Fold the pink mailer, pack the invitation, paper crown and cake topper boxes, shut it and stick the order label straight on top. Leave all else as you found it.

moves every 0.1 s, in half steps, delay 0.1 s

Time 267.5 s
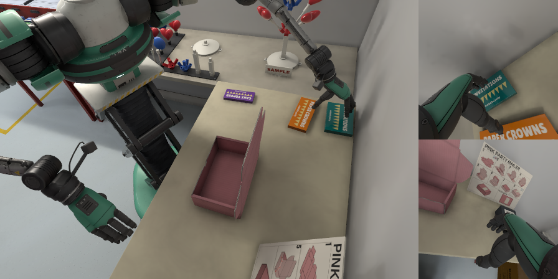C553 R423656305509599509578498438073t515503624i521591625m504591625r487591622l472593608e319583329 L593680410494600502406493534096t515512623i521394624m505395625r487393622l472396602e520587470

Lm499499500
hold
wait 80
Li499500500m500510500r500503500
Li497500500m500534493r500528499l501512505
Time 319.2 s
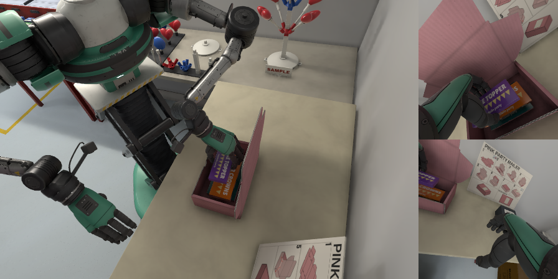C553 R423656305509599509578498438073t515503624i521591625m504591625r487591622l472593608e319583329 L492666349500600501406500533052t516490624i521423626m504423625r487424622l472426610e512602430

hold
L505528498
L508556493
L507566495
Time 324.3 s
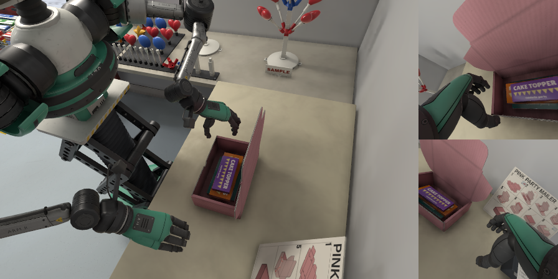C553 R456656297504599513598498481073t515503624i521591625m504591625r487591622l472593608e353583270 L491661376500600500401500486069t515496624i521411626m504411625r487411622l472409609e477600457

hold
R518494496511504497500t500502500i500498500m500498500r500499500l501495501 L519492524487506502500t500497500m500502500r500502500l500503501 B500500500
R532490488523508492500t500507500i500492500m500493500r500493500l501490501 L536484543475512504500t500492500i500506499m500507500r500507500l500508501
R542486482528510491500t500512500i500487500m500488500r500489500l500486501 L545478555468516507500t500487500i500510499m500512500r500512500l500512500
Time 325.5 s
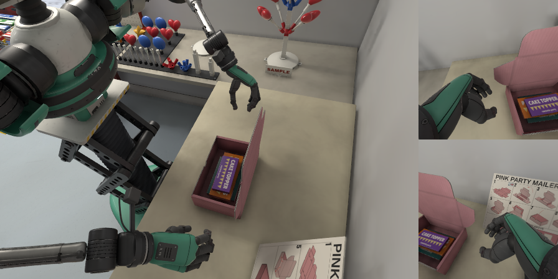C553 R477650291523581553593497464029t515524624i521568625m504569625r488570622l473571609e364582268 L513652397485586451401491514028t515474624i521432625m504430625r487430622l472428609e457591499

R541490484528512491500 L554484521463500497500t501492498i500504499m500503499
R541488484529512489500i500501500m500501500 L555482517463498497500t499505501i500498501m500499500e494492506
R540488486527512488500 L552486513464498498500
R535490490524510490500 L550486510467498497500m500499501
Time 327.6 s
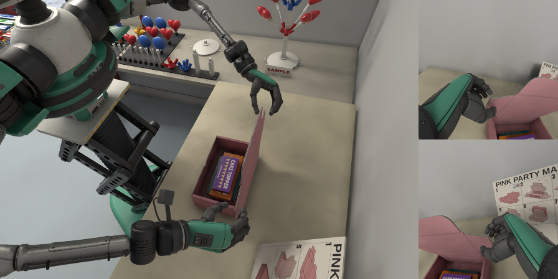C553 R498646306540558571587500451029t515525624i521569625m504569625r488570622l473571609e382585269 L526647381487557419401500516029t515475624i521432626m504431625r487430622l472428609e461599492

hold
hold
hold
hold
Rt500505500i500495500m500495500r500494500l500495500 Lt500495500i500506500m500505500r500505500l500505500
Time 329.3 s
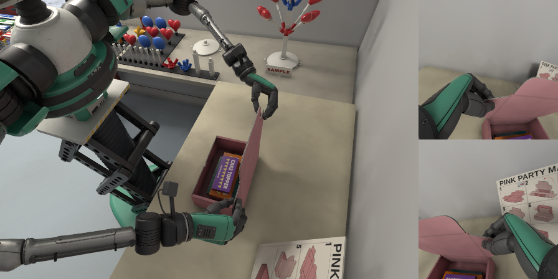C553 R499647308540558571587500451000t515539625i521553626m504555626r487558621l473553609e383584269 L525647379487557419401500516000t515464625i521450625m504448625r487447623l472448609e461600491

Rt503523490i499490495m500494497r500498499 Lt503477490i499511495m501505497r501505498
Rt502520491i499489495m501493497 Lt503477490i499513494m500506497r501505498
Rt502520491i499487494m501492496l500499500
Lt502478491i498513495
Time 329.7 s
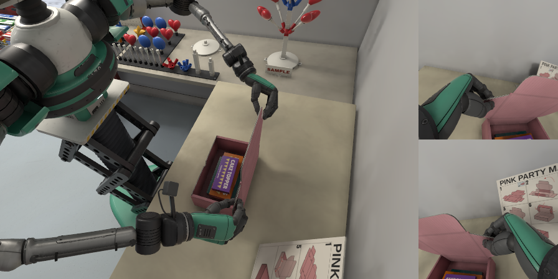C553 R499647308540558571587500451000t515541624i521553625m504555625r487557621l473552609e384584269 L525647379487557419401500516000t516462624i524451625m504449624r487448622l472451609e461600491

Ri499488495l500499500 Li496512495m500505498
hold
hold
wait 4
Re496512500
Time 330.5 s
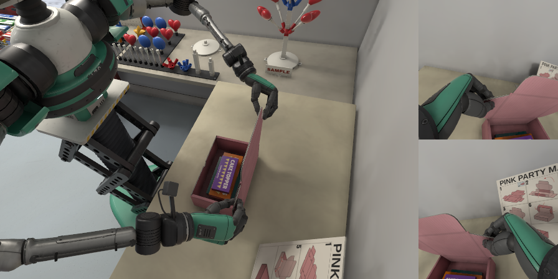C553 R499647308540558571587500451000t515541624i521553625m504555625r487557621l473551609e383584269 L525647379487557419401500516000t515463624i522451625m504449625r487448622l472451609e461600491

Re491516500
Re487518499
Re488520500
Re486526501
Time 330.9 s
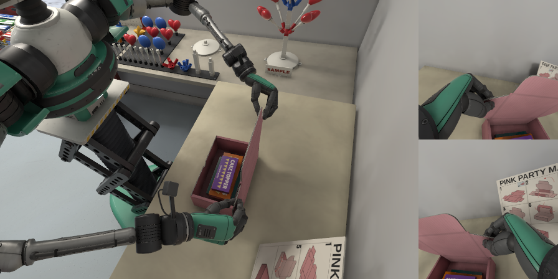C553 R499647308540558571587500452000t515541624i521553625m504555625r487557621l473551609e382588269 L525647379487557419401500516000t515463624i522451625m504449625r487448622l472451609e461600491

R499498497e483530502
Re485534503
Re486534504
R498500499500502500500e485534506
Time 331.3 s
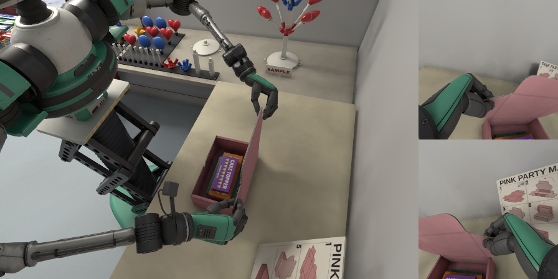C553 R499647308539558572588500452000t515541624i521553625m504555625r487557621l473551609e379594270 L525647379487557419401500516000t515462624i522450625m504449625r487448622l472451609e461601491

R498498499e487534507 Li497513494m501504498
Re486536508
Re488538509
Re489538512
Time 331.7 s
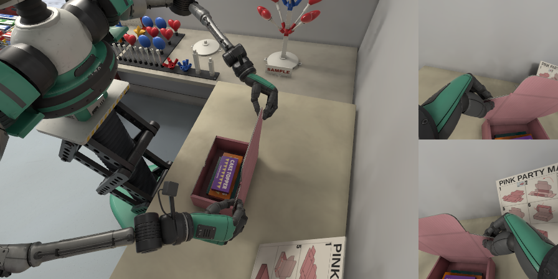C553 R499647308540558571587500451000t515541624i521553625m504555625r487557621l473551609e376602271 L525647379487557419401500516000t515462624i517450625m504449625r487448622l472451609e462601491

Re489542515
Re488544516
Re489548519
Re492550523
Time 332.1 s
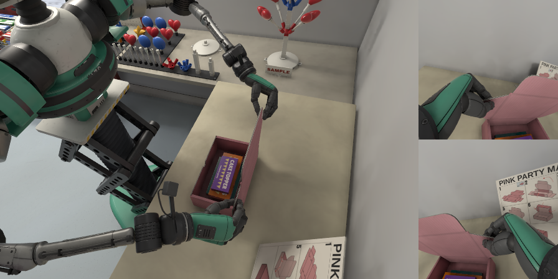C553 R499647308540558571587500451000t515541624i521553625m504555625r487557621l473551609e374611275 L525647379487557419401500516000t515462624i517450625m504449625r487448622l472451609e462600491

Re492554527
R497500498500506500500e488546525 L496502503502496501500
R493500501500518500500e481530517 L492502502502484501500
R489500503500528500500 L486502504502472501500
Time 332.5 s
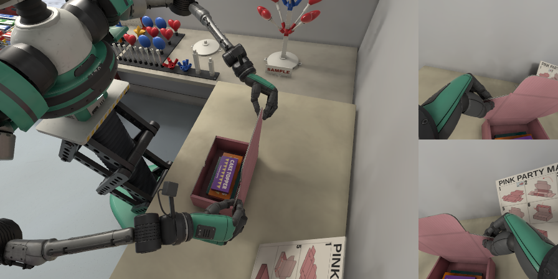C553 R499647308542558570586500449000t516541624i521553625m504555625r487557621l473551609e372619279 L524647379488557419401500514000t515462624i517450625m504449625r487448622l472451609e460603491

R487500507500532500500 L485502506500466500500
R487500507500534500500 L488502505500464500500
R489500508499536502500 L489504503502464501500
R489500508499536502500 L489504503502464501500
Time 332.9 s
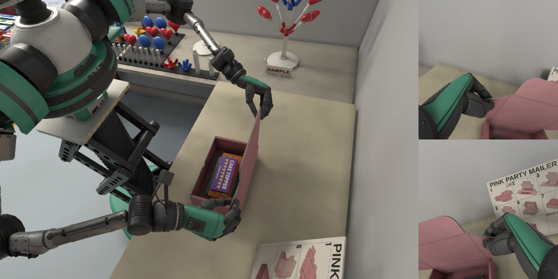C553 R497647309556558559572500431000t515541624i521553625m504555625r487558621l473551609e367628286 L522647379507558418400500492000t514463624i517451625m504448625r487447623l472451609e455613491

R489502508500534500500 L486504501502464501500
R488502509500534500500t503520492m500491496r501496498 L484504500501464503500t502478491i502513494m500504498r501507497
R489502512499534502500 L482504499501464503500
R488502514499534502500e505542556 L483504497502464501500e497534469
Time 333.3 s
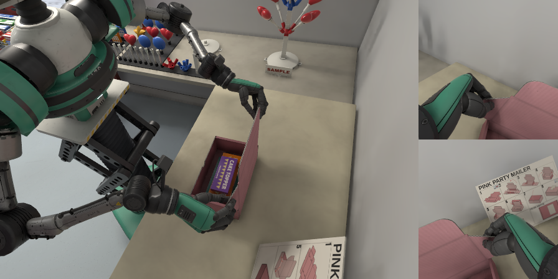C553 R495646310569558544554500416000t515541624i521552625m504555626r487560621l473551609e366638297 L520647380526558423405500469000t514463624i517451625m504448625r487446623l472451609e453621487

R489502515499534502500 L484504496502466501500
R489502519501534503500 L482504492501466503500
R489502524501532503500i499490496 L478506490501466503500
R490504526501530503500 L476506486501466503500
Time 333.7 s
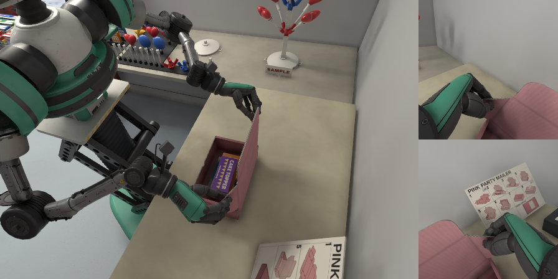C553 R493646312576559527533500406000t515541624i521552625m504555626r488559621l473551609e368646309 L517647379542559431415500448000t513463624i517451625m504448625r487446623l472451609e452628479

R494504531500530504500 L474506481501468503500
R497504535500526504500 L476504477503472504500
R500504537499516506500 L479504477504482505500
R501504535499508506500t502518492i498487494m501490495r500499500 L481506476506490506500i502515494
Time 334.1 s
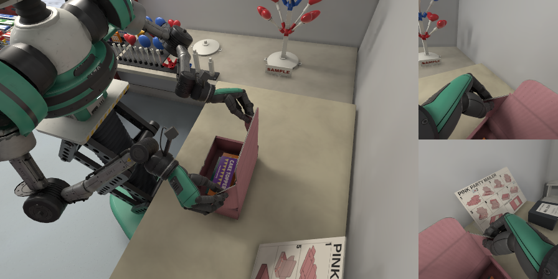C553 R491646317579560510513500401000t516542624i522554626m504555625r488556620l473551609e373650319 L513647377555560442427500432000t514462624i517450625m504448625r487448622l472451609e452634468

R504504534500502509500e523504513 L481506473506496506500
R499508534500496509500 L478508478506502506500e506504478
R487514527496490507500i500486495m500494497 L472512489505508503500t497480491i495510496m500502499r500501500e501500503
R475522525495484504500 L463518500504512500500t494479491i493509496m500500501e493498521
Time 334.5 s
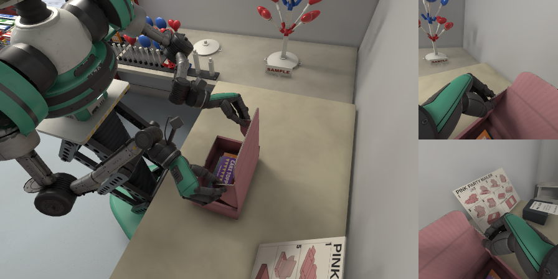C553 R490647321577564507510499401000t517541624i520556626m505553625r488556620l473551609e374651321 L509648374554564446429501429000t521462624i527448626m504451624r488453620l472451609e453635464

R468528524495482504500 L459522504505514498500i494511496m500499501
R470530525495482504500t498519492i498485494 L462530506506514497500t496481493i497516494m500501500r500501500
R476534523494484503500 L467534506506514497500t497483493i497520492m500503498
R477538521494484503500 L469536506507514499500t497484493i497519493m500504498
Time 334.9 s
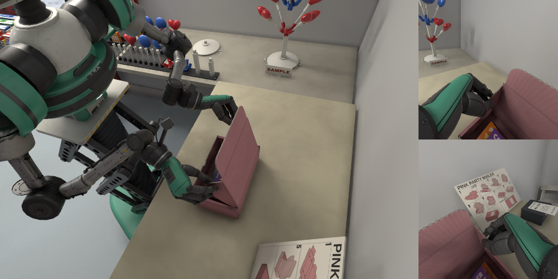C553 R483651323575565510518495402000t518541624i522557626m504552624r488556620l473551609e365649318 L502652376552565445424505435000t517460624i523443627m504448626r488453621l472451609e450635470

R479540520493484505500 L470540504507514499500
R480542519493484505500 L473540503508514498500i501522491
R483544518491484504500 L476542502508514498500i500521492m501502499r500501500
R486548517491484504500t498519492m500496498e473486478 L478544499508514498500i498519493e494496515
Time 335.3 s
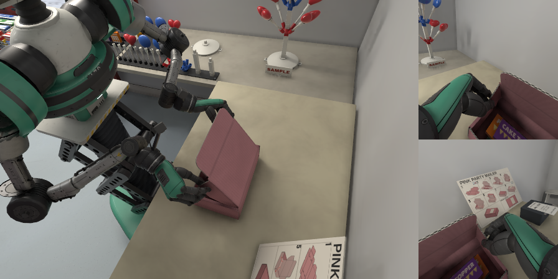C553 R477657326574567512525489404000t518540624i522558626m504552624r488556620l473551609e357647315 L497659378550567445420511441000t518461624i524444627m504450625r488454620l472451609e447635475

R488550516493484505500 L480544495508514498500t494481493i495517494m501503498e496496511
R492544514494484506500 L483538493508512498500
L490524494i498520493m500504498
Rt497520491m500499499
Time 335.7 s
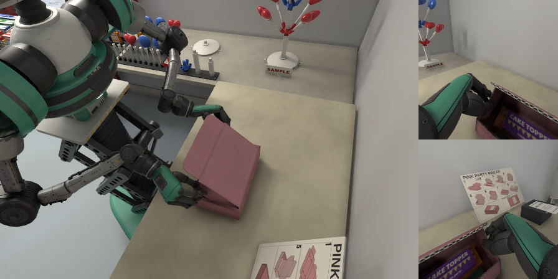C553 R474665327572568512531484406000t518540624i522559627m504551624r488556620l473551609e353645313 L494666379549568445417516446001t516463625i522443627m505451624r488454620l472451609e446635476

R506508510501494503500 L498506492501506503500
Lt495479491i495517493m500501499r500501500
Rt496519492i498481493
Rt496515494i499484495m500499500 Lt494481492i495516494
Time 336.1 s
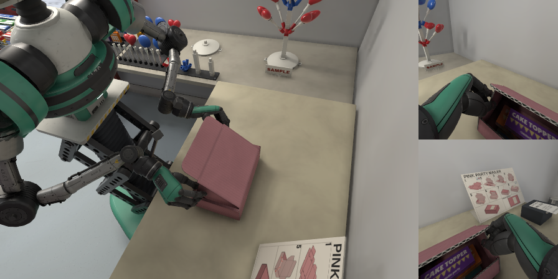C553 R474665327572568512531483406000t518540624i522560627m504551624r488556620l473551609e353645313 L494666379549568445417516446000t518463625i524443627m504453623r488455620l472451609e446635476

Rt499506498i500494498 Lt494486494m500501500
Rt500499500i501500500m500501500 Lt494489496i497516495m500501500
Rt500499500i500501500r500502500l500502500 Lt494490496m500500501r500499500
Rt499498500i500501500m500503500r500503500l500503500 Lt495490497i498515495m500499500
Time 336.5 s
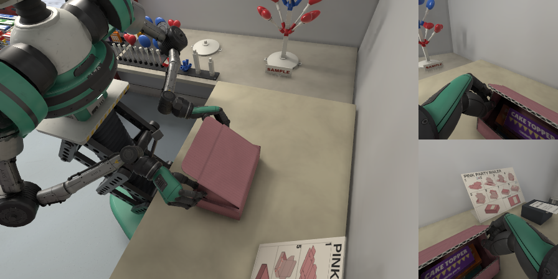C553 R474666327572569512531484406002t518539624i522562627m504551624r488556620l473551609e353645313 L494666379548568445417516447001t517464625i522443627m504453623r488455620l472451609e446635476

Ri500501499m500503500r500503500l500504500 Lt496490496
Rt499495500i500503499m500506501r500505500l500506500 Lt496490497i499512496m500498501r500499501
Rt498488499i500507498m500512501r500511501l500512500
Rt498484500i499511498m500514501r500514501l500517500
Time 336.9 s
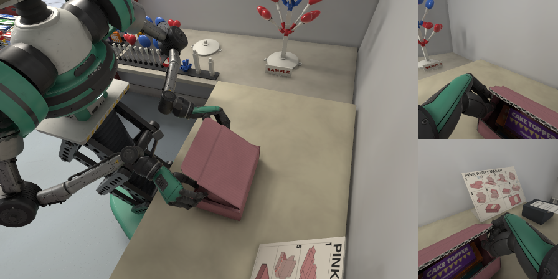C553 R474666327571569513532484407010t518535624i521566627m504556624r488561620l473556609e353645312 L494667379548568445417516447003t516467625i522446627m504451624r488454621l472451609e446635476

Rt498482500i499516497m500514500r500517501l499518500 Lt497488496
R503500504t499482500i499520497m500516500r500519501l499520500
Rt499482500i500520498m500518501r500519500l500520499
Rt500482500i500515501m500520501r500517500l501518497 Li499508497
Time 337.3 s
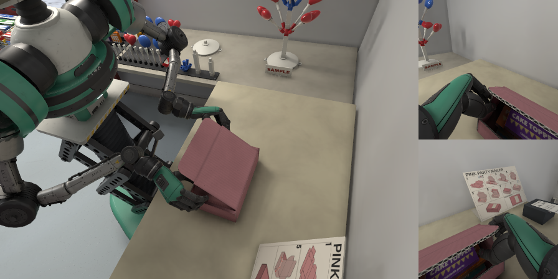C553 R475666328571569514533485407051t515514624i520586623m504576625r488583622l472580610e353645312 L493667378548568445416516448003t516467625i522448626m504451624r488454621l472451609e446635476

Rt500482500i501510502m500521500r500518500l501515495
Rt500485499i501508502m500518500r500515500l500512495
Rt500490499l499508496
Ri500503500r500502499l499504498
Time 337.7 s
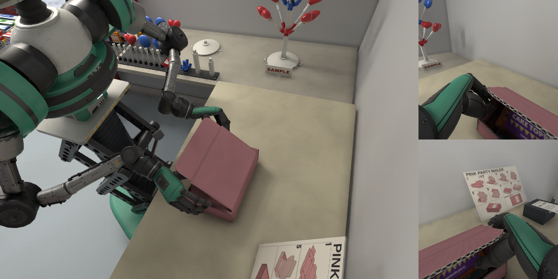C553 R475666328571569514534485407093t515493624i521602625m504601626r488605622l472600604e353645312 L493667378547568444416516448003t516467625i522448626m504451624r488454621l472451609e446635476

Rr500499500
Rl500499501
Rr500499500l501499501
R498500499l500501500
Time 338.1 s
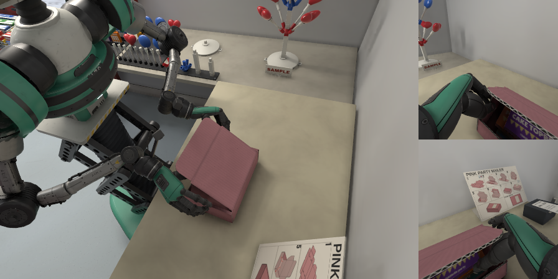C553 R475666328571569514534485407096t515490624i521604625m504603626r488605622l472602604e353645312 L493667378547568444416516448003t516467625i522448626m504451624r488454621l472451609e446635476

R480500498
R457500494
R440496476
R436486455e438448451
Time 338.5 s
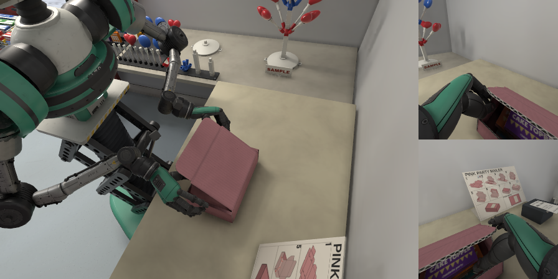C553 R469666327571569514534485407096t515490624i521604625m504603626r488604622l472602604e346642310 L493667378547568444416515448003t516467625i522448626m504451624r488454621l472451609e446635476

R452476447500494504500e455438433
R474468453500488512500e479436426
R501462466503480520500
R519460479504474525500
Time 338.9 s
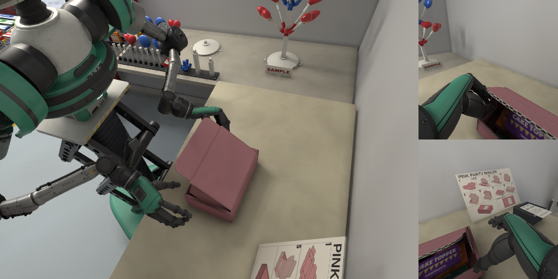C553 R461661317567572518539487409096t515490624i521604625m504603626r488604622l472602604e341629296 L493667378547568444416516448003t516467625i522448626m504451624r488454621l472451609e446634476

R527460485503472527500
R527460488502470529500
R527460488502470529500
R527460488503472527500
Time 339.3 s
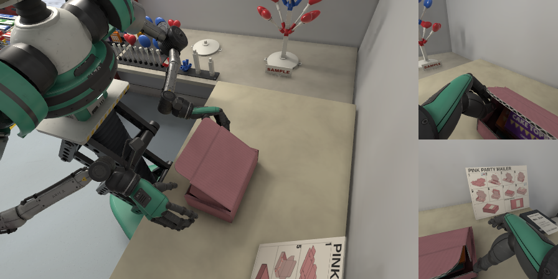C553 R465654315547583531558498419096t515490624i521604625m504603626r488604622l472602604e352620283 L493667378547568444416516448003t516467625i522448626m504451624r488454621l472451609e446635476

R528462491505472528500
R529468493505472528500
R533472498505470528500
R536478504505470528500
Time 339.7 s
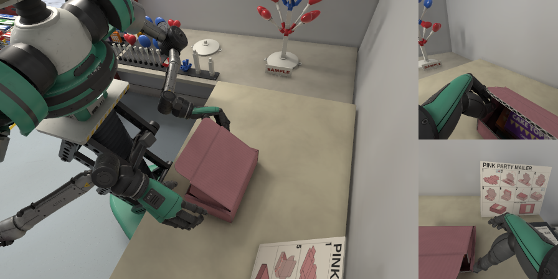C553 R470647313523589540572512431096t515490624i521604625m504603626r488604622l472602604e365617279 L493667378547568444416516448003t516467625i522448626m504451624r488454621l472451609e446635476

R542484512505470528500
R546492517503472527500
R549500523503472527500
R551506528503472527500
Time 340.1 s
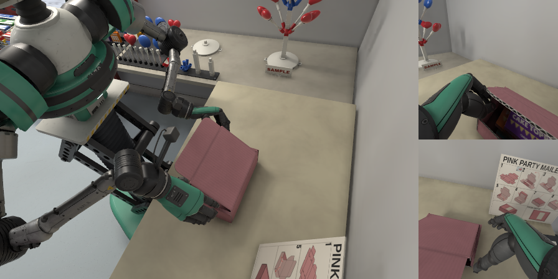C553 R477645316497590544580529448096t515490624i521604625m504603626r488604622l472602604e384620281 L493667378547568444416516448003t516467625i522448626m504451624r488454621l472451609e446635476

R553508532503470527500
R555510533503470527500
R555512533503472527500
R554514535501472526500
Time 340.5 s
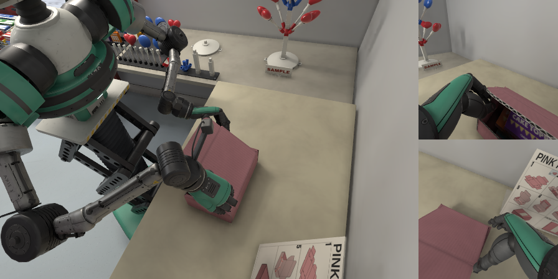C553 R487646322470585543582546466096t515490624i521604625m504603626r488604622l472602604e405619289 L493667378547568444416516448003t516467625i522448626m504451624r488454621l472451609e446635476

R553514537501472526500
R553516541501472526500
R552524550503480520500
R550532562502488513500
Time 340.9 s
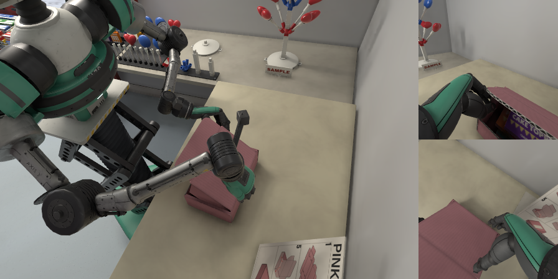C553 R497649330447577536577562483096t515490624i521604625m504603626r488604622l472602604e424612302 L493667378547568444416516448003t516467625i522448626m504451624r488454621l472451609e446635476

R549542576500494504500
R546546581499498502500
R531532559
R513516526
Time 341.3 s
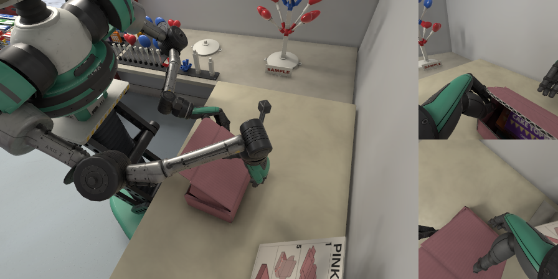C553 R506657345441574534574565487096t515490624i521604625m504603626r488604622l472602604e433610317 L493667378547568444416516448003t516467625i522448626m504451624r488454621l472451609e446635476

hold
hold
hold
hold
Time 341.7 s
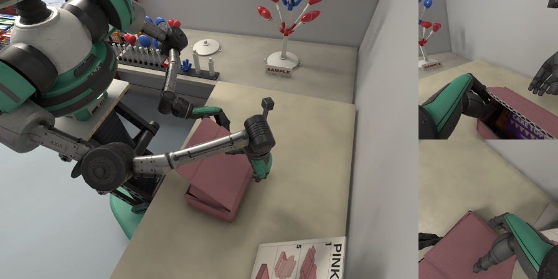C553 R507658346442574534575565486096t515490624i521604625m504603626r488604622l472602604e433610317 L493667378547568444416516448003t516467625i522448626m504451624r488454621l472451609e446634476

R487514490497508496500
R474528481497516494500
R468536480497518494500
R473532487498512495500
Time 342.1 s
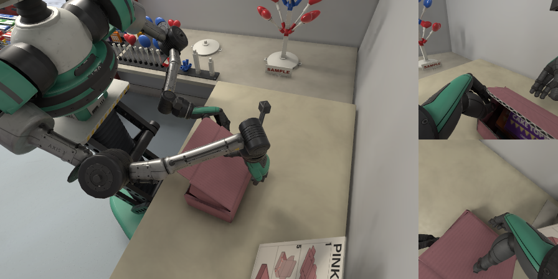C553 R504662344447576536576562480096t515490624i521604625m504603626r488604622l472602604e427616311 L493667378547568444416515448003t516467625i522448626m504451624r488454621l472451609e446634476

R482532495499506497500 Lt498488497
R488530500
R495520504
hold
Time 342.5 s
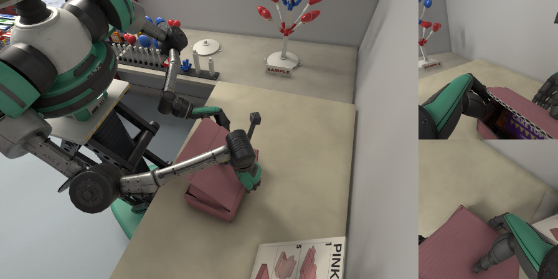C553 R501668343450577538576561476096t515487623i521604625m504603626r488604622l472602604e424620309 L493667378547569444416515448003t515468625i522449626m504451624r488454621l472451609e446635476

Rt500504501
Rt500505502
Rt500506502
Rt500507502 Lt500493498i499503499
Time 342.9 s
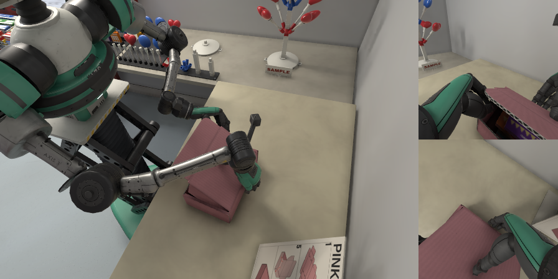C553 R501668343449577538575561477096t515487623i521604625m504603626r488604622l472602604e424620310 L493667378547569444416515448003t515468625i522449626m504451624r488454621l472451609e446635476

Rt500507502 Lt500499500i500499500
Rt500507502 Lt500501500m500499500r500499500l500499500
Rt500508503 Lt500501500i500498501m500498500r500498500l500498500
Lt500502500i500497501m500497500r500497500l500497500
Rt501509503 Lt500502499i500496501m500496500r500496500l500496500
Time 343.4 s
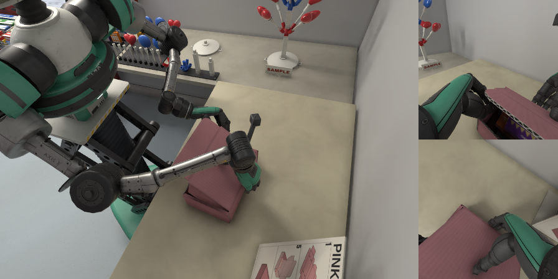C553 R501668343449577538575561477096t515488623i521604625m504603626r488604622l472602604e424620310 L493667378547569444416516448007t515471626i522448626m504449624r488452621l473450609e446634476

Lt500506499i500487500m500490501r500486501l500490500
Lt500504499i500483499m500488501r500489500l500486500
Rt500507502 Lt500501500l500489500
Lt500497500i499496499r500493500l500492500
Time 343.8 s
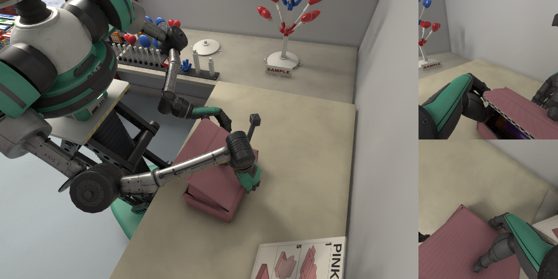C553 R501668343449577538576561477096t515491624i521604625m504603626r488604622l472602604e424620310 L493667378547569444416516448024t515475625i522435626m504438625r488441622l472438609e446634476

Li499503500l500497500
hold
Rt500505501 Lt500499500
Rt500504501
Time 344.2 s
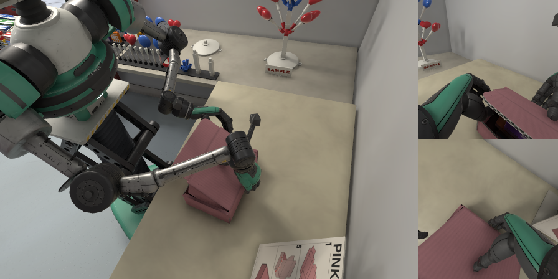C553 R501668343449577538576561477096t515492624i521604625m504603626r488604622l472602604e424620310 L493667378547569444416516448022t515472625i521435626m504436625r488435622l472433609e446634476

L492500509
L480502523
Rt500504501 L462504538
Rt500503501 L448504547t499498499
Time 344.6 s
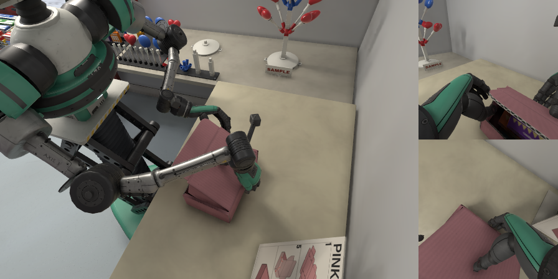C553 R501668343449577538576561477096t515491624i521604625m504603626r488604622l472602604e424620310 L489667382547569444416516448022t515472625i521435626m504436625r488435622l472433609e444633480

L452500540
L474500522e495490518
L493500505
Rt500502501
